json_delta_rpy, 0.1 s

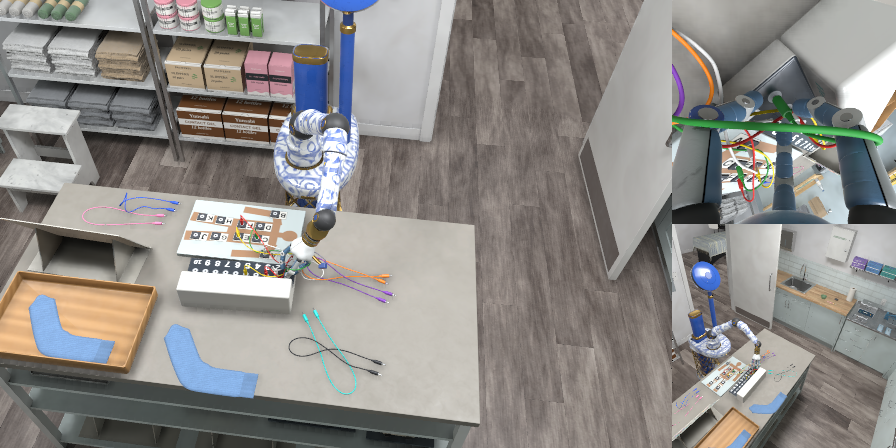R 646 28 86, 26 -47 -84, 41 -74 54, 31, tips 0 -33 150, 16 9 147, -16 10 147. Base. Camera 1857 306 1796, -64 -6 -76, -11 99 1

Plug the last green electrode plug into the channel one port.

{"arm": {"position": {"x": 0.6, "y": -1.0, "z": 4.7}, "rotation": {"roll": 4.0, "pitch": 2.4, "yaw": 0.8}, "grip": 0.12, "thumb": {"thumb_x": 0.0, "thumb_y": 9.7, "thumb_z": -3.1}, "index": {"index_x": -5.7, "index_y": -3.2, "index_z": -2.5}, "middle": {"middle_x": 5.5, "middle_y": -3.0, "middle_z": -2.5}}}
